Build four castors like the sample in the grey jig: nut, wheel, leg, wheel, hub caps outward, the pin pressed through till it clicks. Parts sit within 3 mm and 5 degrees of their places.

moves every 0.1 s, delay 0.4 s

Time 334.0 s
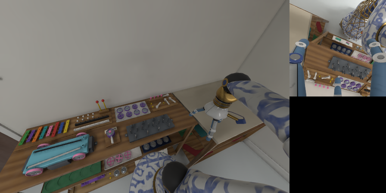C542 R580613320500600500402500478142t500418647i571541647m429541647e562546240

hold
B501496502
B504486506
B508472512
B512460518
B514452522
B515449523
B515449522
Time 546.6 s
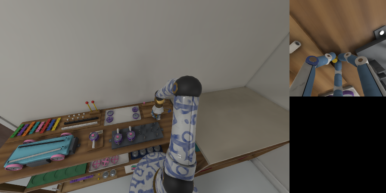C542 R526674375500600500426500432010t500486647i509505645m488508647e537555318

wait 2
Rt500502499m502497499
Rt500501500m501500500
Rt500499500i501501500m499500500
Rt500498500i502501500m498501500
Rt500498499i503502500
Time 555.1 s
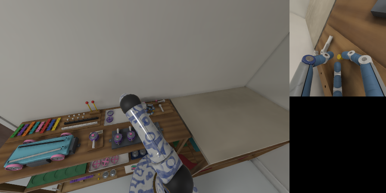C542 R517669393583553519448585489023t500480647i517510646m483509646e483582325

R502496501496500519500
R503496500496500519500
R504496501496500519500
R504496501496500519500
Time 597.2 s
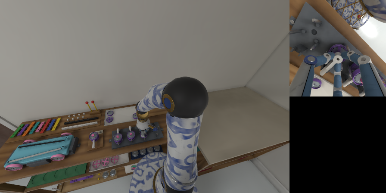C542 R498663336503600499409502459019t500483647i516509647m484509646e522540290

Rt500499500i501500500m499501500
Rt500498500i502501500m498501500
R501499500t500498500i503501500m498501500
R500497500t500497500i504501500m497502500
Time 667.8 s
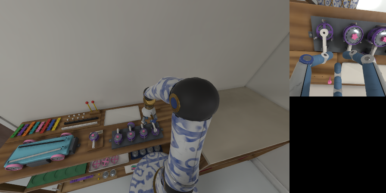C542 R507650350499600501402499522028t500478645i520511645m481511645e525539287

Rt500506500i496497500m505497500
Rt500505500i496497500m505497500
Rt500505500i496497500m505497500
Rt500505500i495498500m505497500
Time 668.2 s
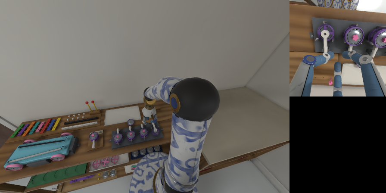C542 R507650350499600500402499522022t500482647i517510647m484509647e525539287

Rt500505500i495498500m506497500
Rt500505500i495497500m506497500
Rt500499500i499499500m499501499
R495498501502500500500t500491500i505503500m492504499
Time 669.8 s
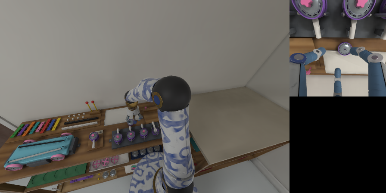C542 R479654360497599516404493527066t500459647i536520647m464521647e516543296

hold
hold
R500500499
Rt500501500i499499500m501499500
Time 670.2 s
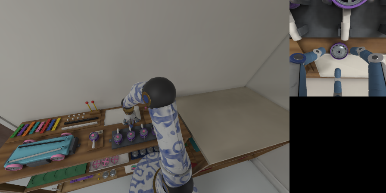C542 R472665362496597522405490528067t500458647i536521647m464521647e509547302

R498506501501500500500
R496513502
R497515502501500500500
R499513502
R500509502
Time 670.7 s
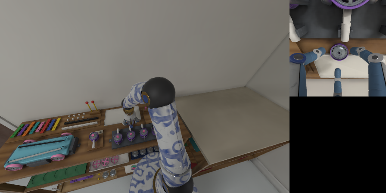C542 R472666362496597522405490528067t500458647i536521647m464521647e509547303

R500506502
R500504501
R500501500
Ri500501500
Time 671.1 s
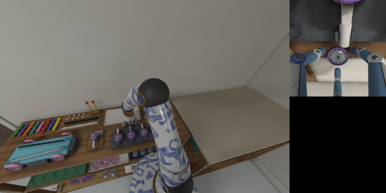C542 R471672363496597524405489528065t500459647i535520647m465520647e505550306

hold
Rt500502500i498500500m502499500
R501500500t500505500i496498500m505498500
R501499500t500505500
Rt500505500i496497500m505498500
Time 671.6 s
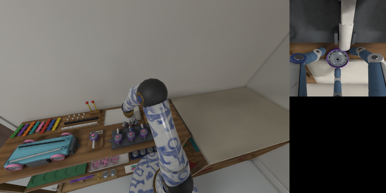C542 R470673364496597524405489528065t500459647i535520646m465520647e505551307

Rt500506500i496498500m504497500
R500499500t500505500i496498500m504497500
Rt500501500i499500500m501499500
Rt500504498i495497498m506497498
Rt500507497i491494497m510494496
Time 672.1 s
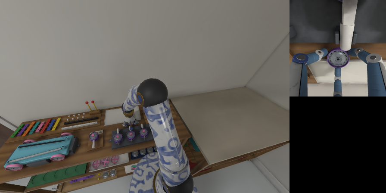C542 R471673364496597524405489528055t500464647i531518646m469518647e505551307

Rt500508497i490494497m511494496
hold
R500498499m509495497
R500495499
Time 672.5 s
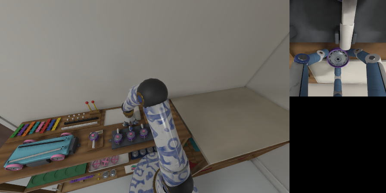C542 R471673364496597524405489528051t500467647i529517646m471517647e505551306

R500490498498500500500
R500485499496500499500
R503478502493500499500
R506472506491500499500
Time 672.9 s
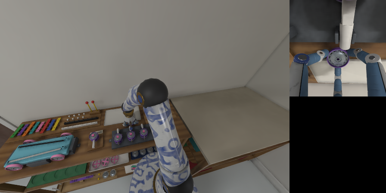C542 R471673363496597524405489528050t500468646i529517646m472517646e505550306

R512470502489501499500
R518472495489503499500
R528478490491504499500
R537485486494506499500
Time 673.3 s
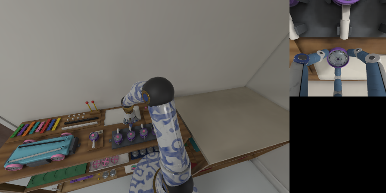C542 R472665364498599516405493529050t500468646i529517646m472517646e509549305

R544489483496507499500
R548492481498507499500
R549495480500508500500
R549498480500508500500
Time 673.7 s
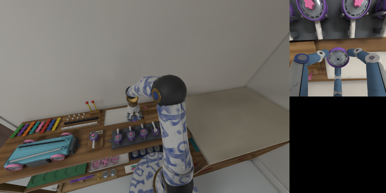C542 R482654360499600502406499534050t500468646i529517646m472517646e516546303

R545500482499507499500
R539502485499506499500
R530504488500505499500
R519506492500503499500
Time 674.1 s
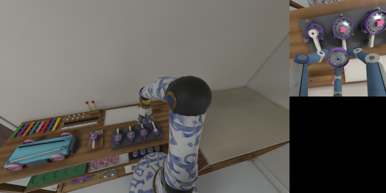C542 R503651352499600501411499545050t500468646i529517646m472517646e524540291

R510504496
hold
R500500500
hold
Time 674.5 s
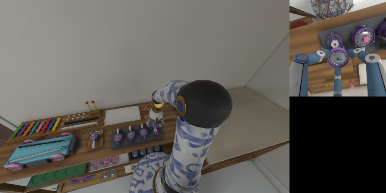C542 R519652345499600501415499553050t500468646i529517646m472517646e528538283

hold
R500504495
R500509488
R500512490
R500513496
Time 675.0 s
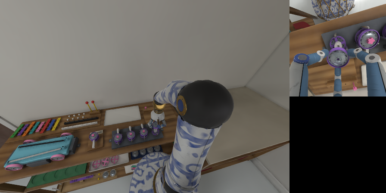C542 R520653345500600500415500553050t500468646i529517646m472517646e528538283

R500513499
R500511500
R500508500
R500505500
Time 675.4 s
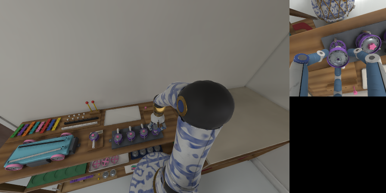C542 R520655342500600500415500553050t500468646i529517646m472517646e528538283

hold
hold
R500501500t500506499i491495497m508495498
Rt500502499i496498499m503498499
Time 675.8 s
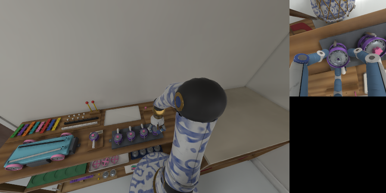C542 R520661341500600500415500553050t500468646i530517646m472517646e528538287

Rt500499500i501500500m499500500
Rt500499500i501501500m499501500
Rt500499500i501501500m499501500
R500499501t500498500i502501500m498501500
R500495501t500496500i503502500m497502500
R499490503t500497500m497502500
R497485509t500498500i501501500
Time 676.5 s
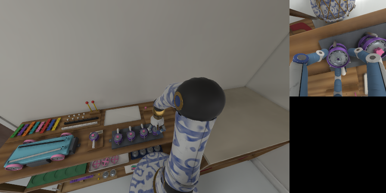C542 R520662341500600500415500553053t500466646i531518646m471518646e528539287

R495482516500501500500t500499500m498500500
R492483525t500499500
R489485532
R486488539t500499500
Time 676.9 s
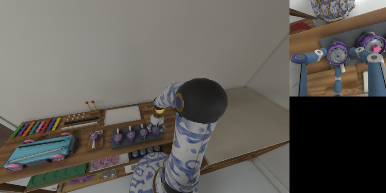C542 R520659342500600500415500553060t500462646i534519646m468519646e528538286

R485490543500501501500
R484493544
R484494546
R485497546501501500500
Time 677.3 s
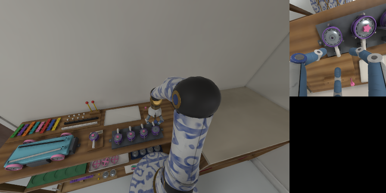C542 R516651355500600500416500554061t500461646i534519646m467519646e527539289

R485500544
R486501540
R488503534501501500500
R492505525
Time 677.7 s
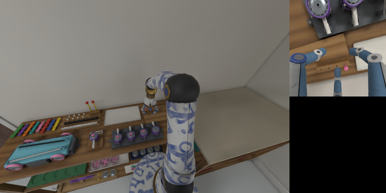C542 R509648375500600499416500555062t500461646i534520646m466519646e525545304

R495505516
R498503507501500501500
hold
hold
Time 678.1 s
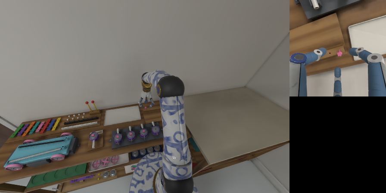C542 R503649391501600499417501556062t500461646i534520646m466519646e522555318

R500499500
R500500500t500502500i498499500m502499500
R500505499t500504500i496498500m504498500
R500510498t500504500
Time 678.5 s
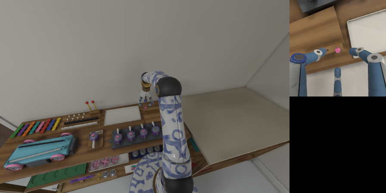C542 R502650394500600500417500556062t500461646i534520646m466519646e521558321

R500511499t500504500i496498500m503498500
R501510499t500504500i496498500m503498500
R500510500t500504500i496498500m503498500
R500510500t500504500i496498500m503498500
R500509500t500504500i497498500m503498500
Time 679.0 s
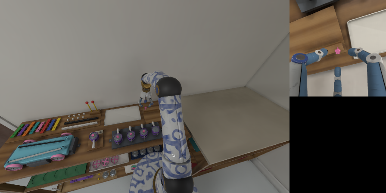C542 R502653394500600500417500556055t500464646i531518646m469518646e521558322

R500507500t500504500i497498500m503498500
R500506500t500504500i497498500m503498500
R500506499t500504500i497498500m503498500
R500505499t500504500i497498500m503498500
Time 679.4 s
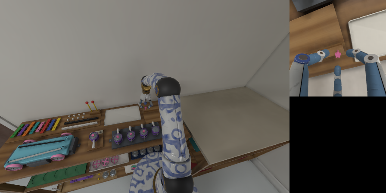C542 R502657394500600500417500556046t500469646i526516646m473516646e521559323

R500503500t500504500i497498500m503498500
R500502501t500504500i496498500m503498500
R501501500t500504500i496498500m503498500
R501501500t500504500i496498500m503499500
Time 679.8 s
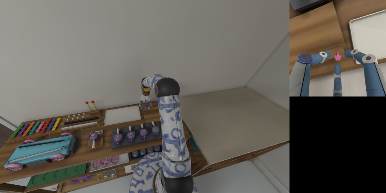C542 R502660394500600500417500556037t500474646i523513646m476513646e521560324

R500500500t500504500i496498500m503499500
Rt500504500i496498500m503498500
Rt500504500i496498500m503498500
Rt500504500i496497500m503498500
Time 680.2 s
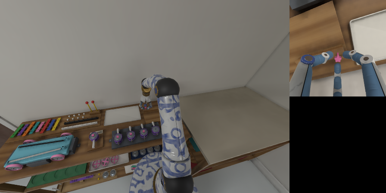C542 R502662394500600500417500556027t500479646i519511646m480511646e521561324

Rt500504500i496497500m503498500
Rt500504500i496497500m504498500
Rt500502499i497498498m503499499
Rt500506496i491495494m509495495
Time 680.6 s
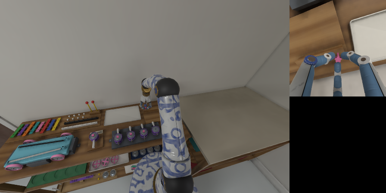C542 R502662394500600500417500556018t500485646i514509646m483509646e521561324

R500500500t500511493i485491490m515492491
R500497500t500512494i484491490m515491491
R500493500
R500487500m514492492
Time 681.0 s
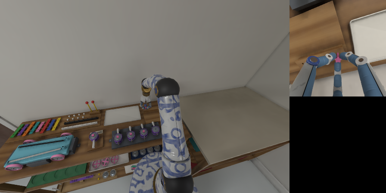C542 R502662394500600500417500556014t500487647i512507647m485509647e521561324

R501482499
R502477493
R505474485
R509475473
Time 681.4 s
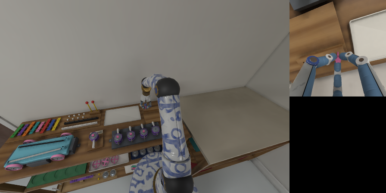C542 R502659394500600500417500556011t500488646i511506646m486508646e521560324

R512479464
R514484459
R515489456499500499500
R516492455
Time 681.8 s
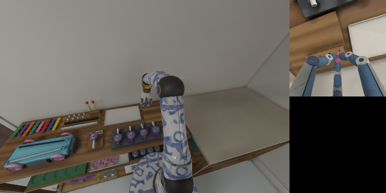C542 R504649389500600501417499556011t500488646i511506646m486508646e522555318

R516495455
R516497454
R515499456
R514501460
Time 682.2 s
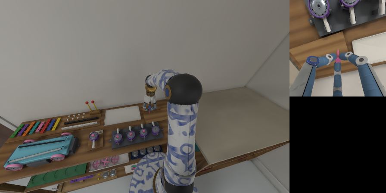C542 R510643371500600501417499556011t500488646i511506646m486508646e525544302

R512503466
R508504475
R505505485
R503504493
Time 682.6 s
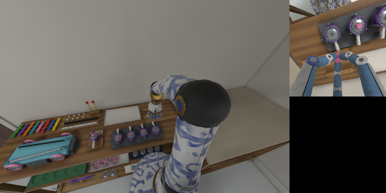C542 R517642351500600501417499556011t500488646i511506646m486508646e528538284

hold
hold
Ri484493491m515492492
hold
